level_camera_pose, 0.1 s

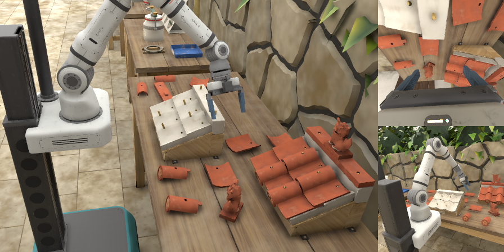R 172 644 1141, 23 88 -42, 93 -7 37, 110. Base. Camera 880, 2 53 85, 100 -4 0
R543661535523588458593493537110 B500500500

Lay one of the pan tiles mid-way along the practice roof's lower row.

R543674528517589458595496531110
